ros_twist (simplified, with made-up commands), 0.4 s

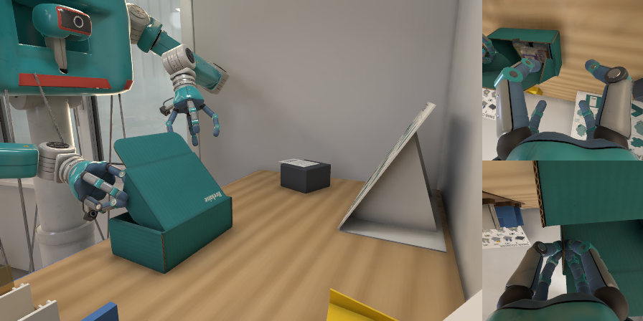R 407 -108 892, 97 -1 -24, 19 65 74, 1, tips 0 -7 123, 8 0 123, 0 8 123, -7 0 122. L 379 140 976, 38 -23 -90, -59 68 -43, 87, tips 0 51 123, 50 0 123, 0 -50 123, -50 0 123. Base. Camera 829 -439 1057, -48 86 -20, 88 48 -2

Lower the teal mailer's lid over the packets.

right_twist: {linear: {x: 0.000, y: 0.000, z: 0.000}, angular: {x: 0.00, y: 0.00, z: 0.00}}
right_gripper: {position: 0.000}
right_thumb: {thumb_x: 0.000, thumb_y: 0.000, thumb_z: 0.000}
right_index: {index_x: 0.000, index_y: 0.000, index_z: 0.000}
right_middle: {middle_x: 0.000, middle_y: 0.001, middle_z: 0.003}
right_ring: {ring_x: 0.000, ring_y: 0.000, ring_z: 0.000}
left_twist: {linear: {x: -0.002, y: -0.013, z: 0.055}, angular: {x: 0.18, y: 0.43, z: -0.02}}
left_gripper: {position: 0.106}
left_thumb: {thumb_x: 0.000, thumb_y: 0.018, thumb_z: 0.000}
left_index: {index_x: 0.018, index_y: 0.000, index_z: 0.000}
left_middle: {middle_x: 0.000, middle_y: -0.018, middle_z: 0.000}
left_ring: {ring_x: -0.018, ring_y: 0.000, ring_z: 0.000}
cmd_vel: {linear: {x: 0.000, y: 0.000}, angular: {z: 0.000}}
